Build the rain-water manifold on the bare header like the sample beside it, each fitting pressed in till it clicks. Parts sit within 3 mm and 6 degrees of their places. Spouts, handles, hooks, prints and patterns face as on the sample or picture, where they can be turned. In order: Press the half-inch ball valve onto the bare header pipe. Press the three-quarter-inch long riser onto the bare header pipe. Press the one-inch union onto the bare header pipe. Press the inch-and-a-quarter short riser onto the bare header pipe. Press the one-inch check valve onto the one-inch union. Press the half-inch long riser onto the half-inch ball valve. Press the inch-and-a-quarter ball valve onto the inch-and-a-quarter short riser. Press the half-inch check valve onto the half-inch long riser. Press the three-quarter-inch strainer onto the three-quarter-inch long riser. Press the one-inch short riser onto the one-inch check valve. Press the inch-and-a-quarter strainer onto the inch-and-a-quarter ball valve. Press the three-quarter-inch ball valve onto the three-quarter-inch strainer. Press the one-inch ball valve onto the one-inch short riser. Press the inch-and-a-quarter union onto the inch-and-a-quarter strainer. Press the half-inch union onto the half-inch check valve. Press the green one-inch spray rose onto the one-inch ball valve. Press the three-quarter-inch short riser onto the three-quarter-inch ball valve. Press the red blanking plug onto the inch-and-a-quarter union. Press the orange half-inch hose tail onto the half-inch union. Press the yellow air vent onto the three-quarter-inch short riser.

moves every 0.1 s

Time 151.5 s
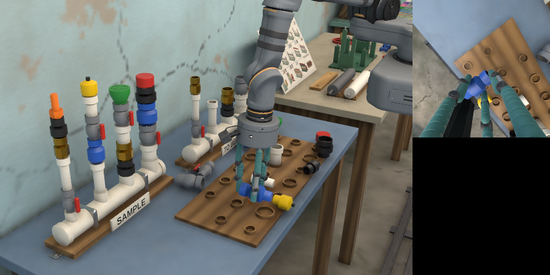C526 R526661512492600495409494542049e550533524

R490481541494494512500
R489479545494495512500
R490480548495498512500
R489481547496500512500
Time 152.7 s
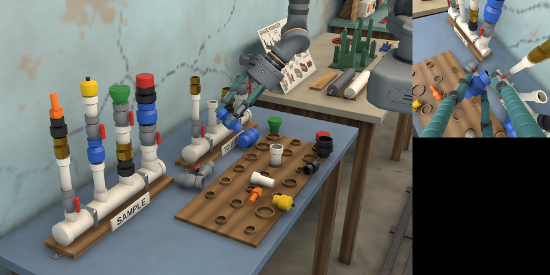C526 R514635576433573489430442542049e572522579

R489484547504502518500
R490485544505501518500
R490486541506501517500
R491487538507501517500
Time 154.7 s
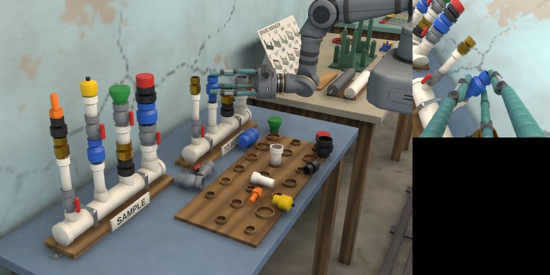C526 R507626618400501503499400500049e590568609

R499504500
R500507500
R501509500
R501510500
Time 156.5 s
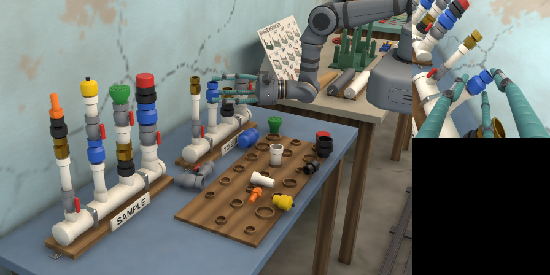C526 R509632618400501503499400498064e592573609

R523499500499501496500
R520498499499501491500
R514498497498501487500
R508498497498501484500
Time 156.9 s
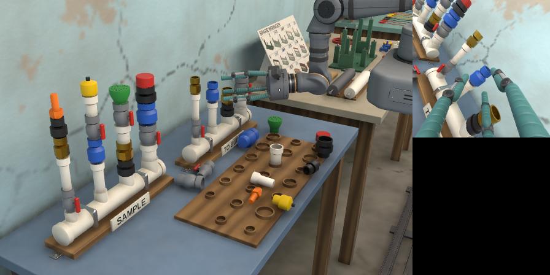C526 R518631618401513505487401501064e594563611

R505497497498501483500
R504496496499501482500
R505496496500501482500
R505496496502500482500
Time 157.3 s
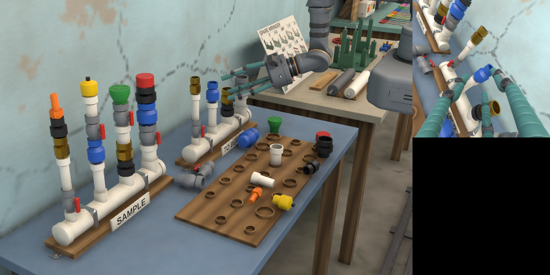C526 R520629616408538506462408504064e591542609

R505495496504499482500
R505494496505498483500
R505494496506497484503
R504494496507496484500
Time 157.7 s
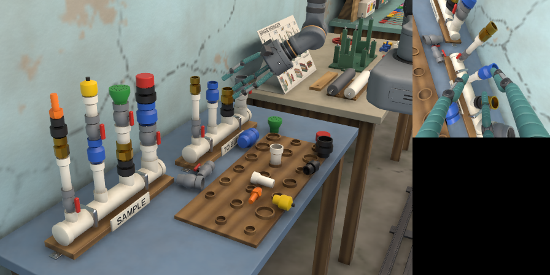C526 R522627614420560507440420497064e589525603

R503493497508496484500
R502492497508496484500
R502493497508495484500
R501492498508495484500
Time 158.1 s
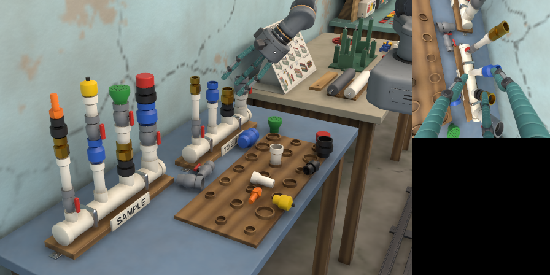C526 R523624613436577510423438484067e588512596

R500492499508495485500
R499492499508494484500
R499492500508495484500
R497491500507495484500
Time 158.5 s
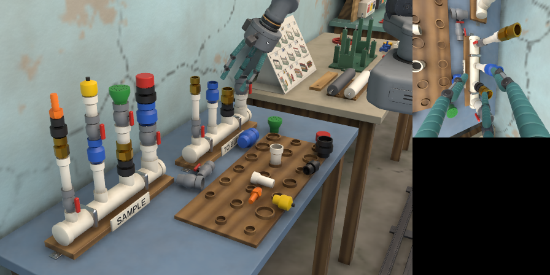C526 R523620612455588514413460472067e585505590

R496491499505495484500e481493489
R494491502504496483500e475495491
R491492503503497482500
R490493505501498482500
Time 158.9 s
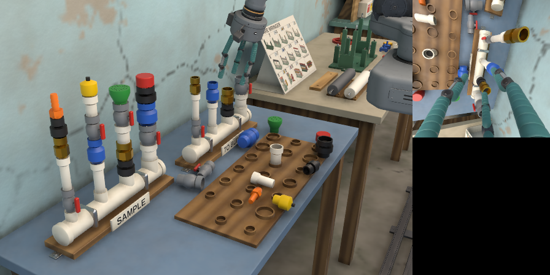C526 R520617612478596516408485464067e576503586

R488493505499499483500
R482494506495500485500
R477496508493502488500
R475501509492503494500
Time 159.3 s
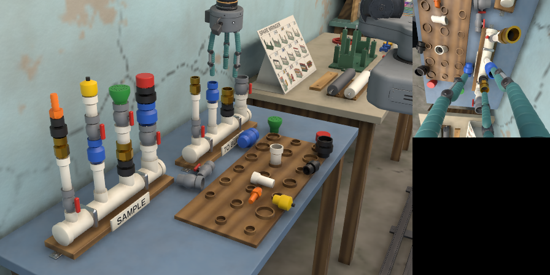C526 R513614615500600509407503464067e561512588

R476504509492503499500
R483505507495502502500
R490506504498501503500
hold
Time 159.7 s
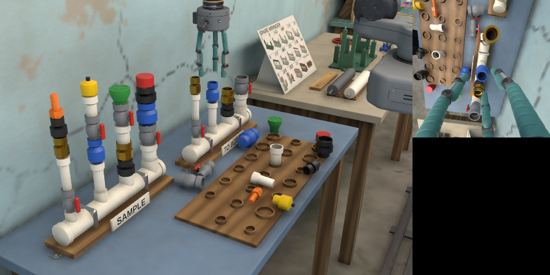C526 R506616618500600500406500466067e555521593

R499501501
hold
hold
hold
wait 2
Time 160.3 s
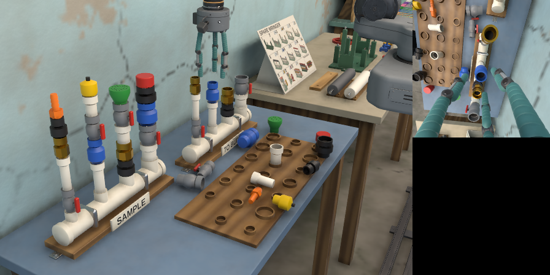C526 R505616619499600501406499467067e555521593

hold
hold
R500505500
R500513500500501500500
R500523501
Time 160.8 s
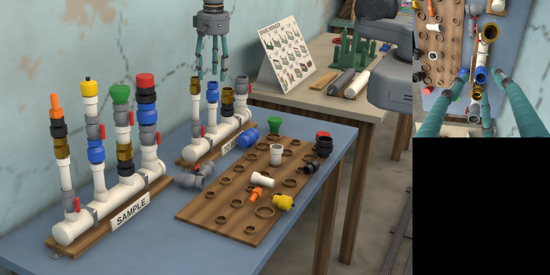C526 R505620619499600501405499467067e554522593

R500531501
R500531500
R500526499500500500500
R500517499
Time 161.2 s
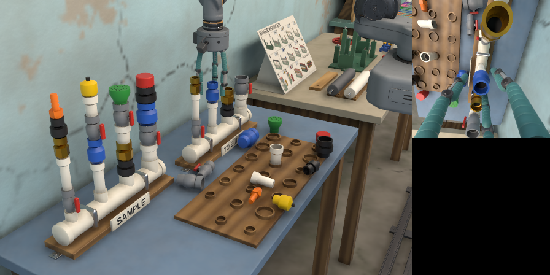C526 R506633619499600500405500467067e552529595

R500509500500500500460
R500504500500500500460
R500502500500500500460
R500500500500500501460
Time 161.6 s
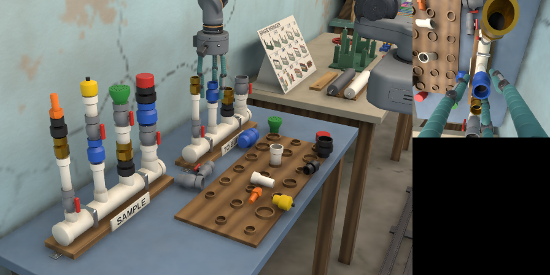C526 R505634619499600500405499467052e551530595

R500500500500500501460
R500500500500500500460
R500500500500500499490
R500500500500500500490
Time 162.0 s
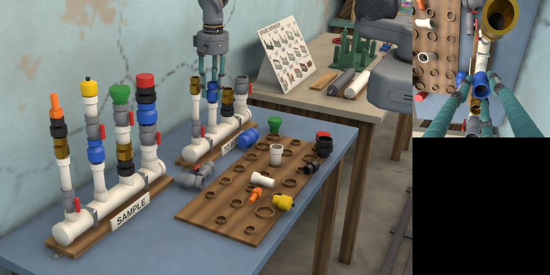C526 R505634619499600500405499467041e551530595

R500499500500500500490
R500495500
R500490500
R500488500
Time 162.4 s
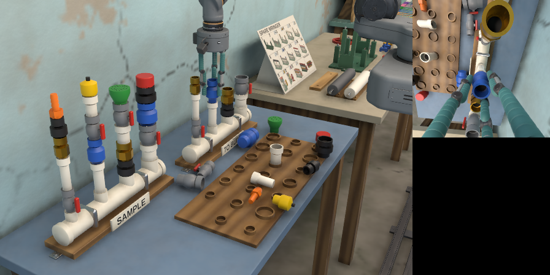C526 R505631619499600500405499467041e552529595

R500488500500503500500
R500493500500520500500
R500498500500534500500
R500500500500525500500
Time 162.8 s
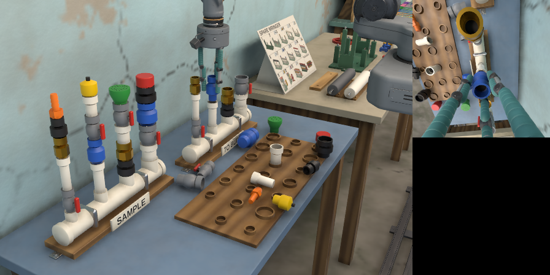C526 R506629619499600500400499499041e552527594

R500499500500509500500
hold
hold
R499502500
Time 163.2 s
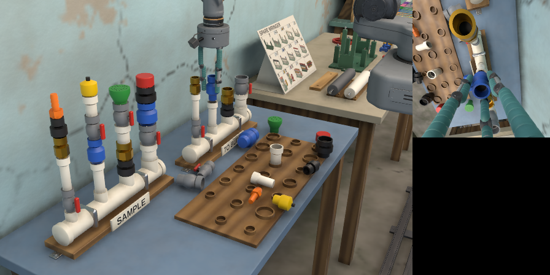C526 R506629619499600500400499502041e552526594

R499504500
R500506500501500501500
R500508500
R501511500
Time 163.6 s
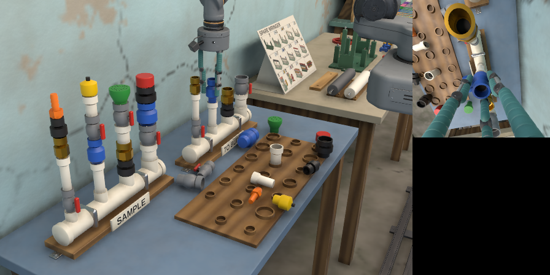C526 R506632619498600501400498502041e552527594

R500513500
R500515500
R500514500
R500516500
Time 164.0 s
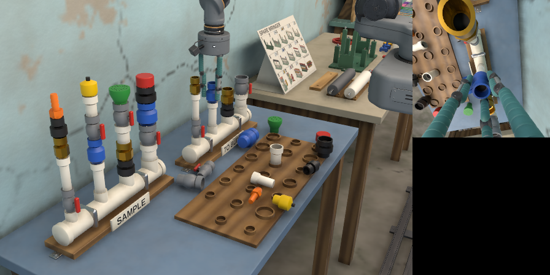C526 R506635619498600501400498502041e551530595

hold
R499513501
R499509501
R500504500
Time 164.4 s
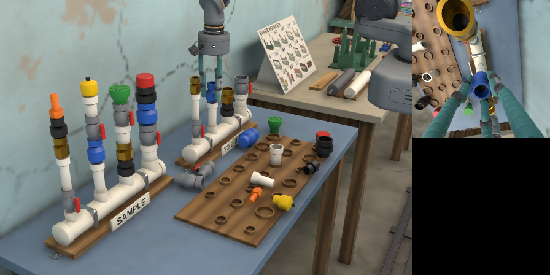C526 R506635619498600501400498502041e551530595

R500499500
R500498500
hold
hold
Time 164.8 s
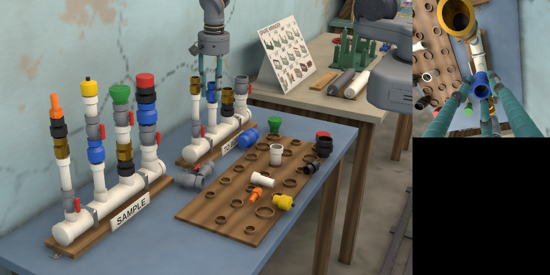C526 R506635619498600501400498502041e551529594

R500498500500500499513
hold
hold
hold
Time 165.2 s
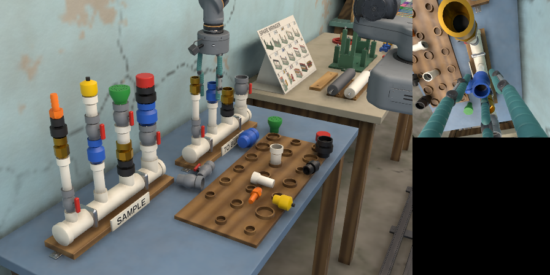C526 R505634619499600501400499502054e551529594

hold
hold
R500498500
R500493500
R500484500
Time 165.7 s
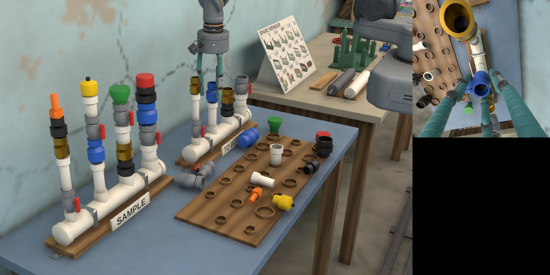C526 R505633619499600501400499502054e551528594

R501473500
R507469496500500501500e515478497
R516472490500500502500
R526483485500500503504
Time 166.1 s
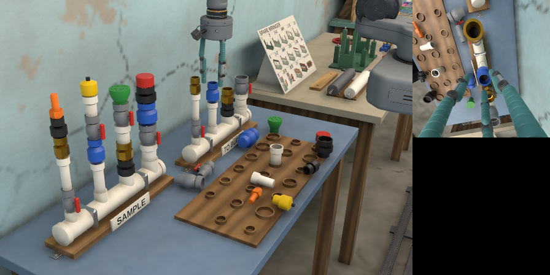C526 R509621617497600502400497502054e557518592

R534497479499501502500
R539512475498501501500
R540521475498501499500
R540527477498500498500
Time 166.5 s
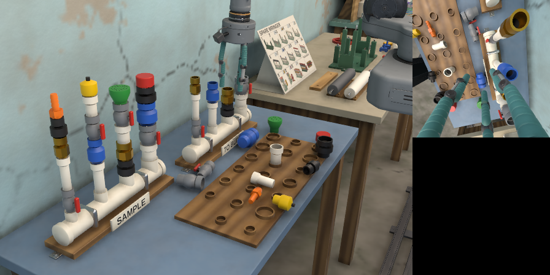C526 R524624606494600501400494503058e567509589

R538530477498500497500
R536531478498500497500
R535533478499500497500
R536535479499500497500
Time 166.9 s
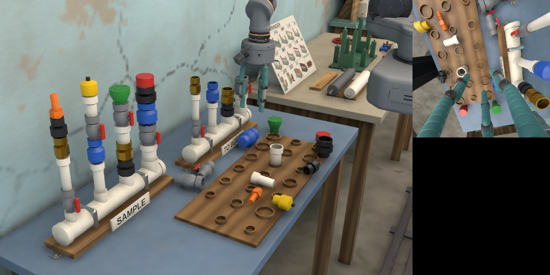C526 R540638596498600499400498503058e567512587

R534534480500499498500e495518494
R530534482501499499500
R526532484501499500500
R519526489501499500500
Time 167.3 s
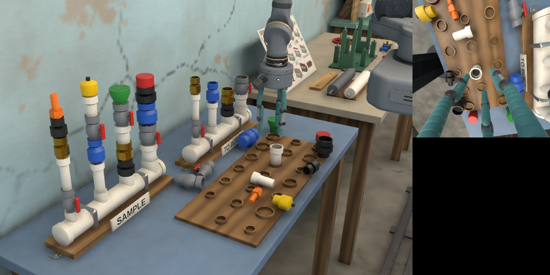C526 R552653587499600500400499502058e563521584

R511518494501499500500
R504510497
R500504499
hold
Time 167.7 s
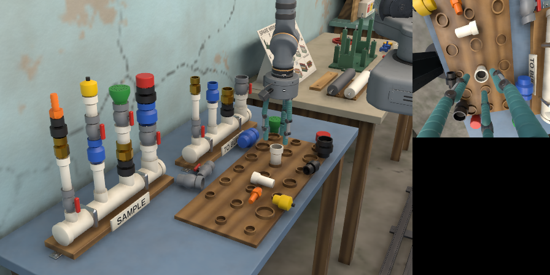C526 R555658585499600501400499501058e562526583

hold
hold
hold
R500504500500500501500
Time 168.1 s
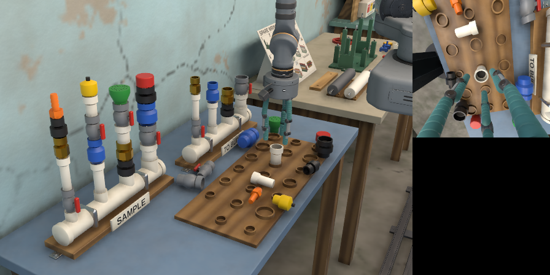C526 R555659585499600501400499501058e563526583

R499509500
R500516500499500500500
R499521500
R500521500499500501500
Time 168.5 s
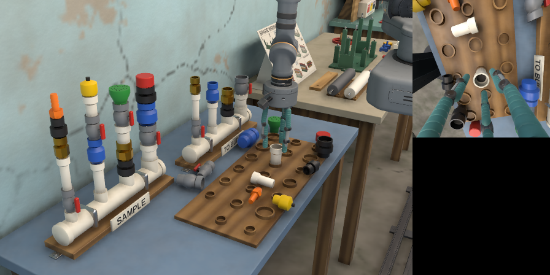C526 R555666585499600500400499501058e565533583

R499516500
R500510500
R499505500500500500460
R499502500500500500460
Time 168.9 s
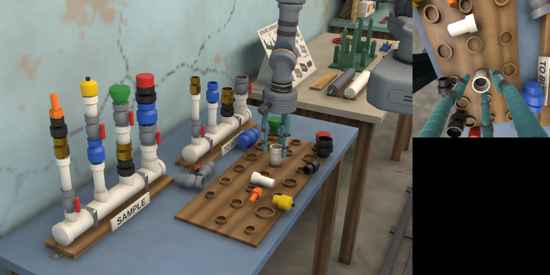C526 R555670585498600500400498501054e568538583

R500501500500500500460
R501501500500500500460
R500500500500500500460
R500500500500500500460
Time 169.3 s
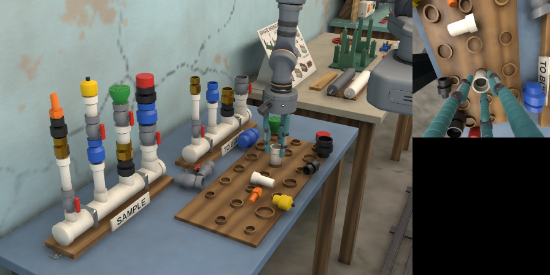C526 R555670585498600500400498501041e568539583

R500500500500500500460
hold
hold
R500496500
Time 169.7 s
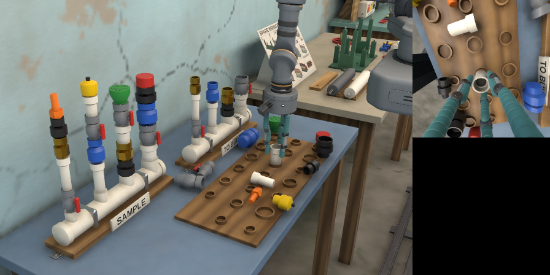C526 R555670585498600500400498501040e568539583

R500491500
R500480500
R499472500
R500473500
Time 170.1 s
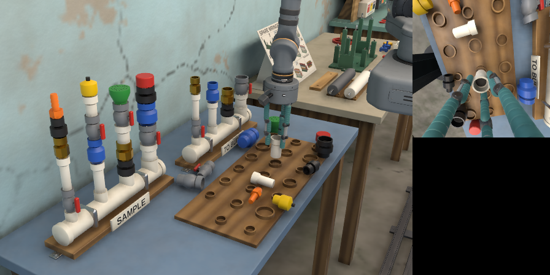C526 R555661585498600500400498501040e569531583

R501479500
R500489500e496488500
hold
hold
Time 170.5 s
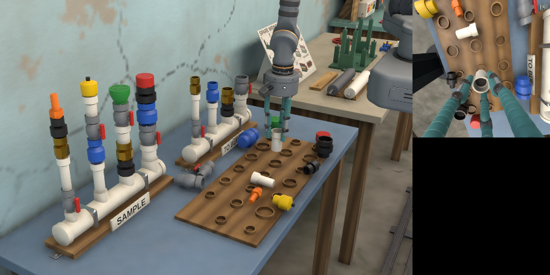C526 R555657585498600500400498501040e568525583

R500500500
R500499500500501500500
R499497502500503500500
R497495505499505499500
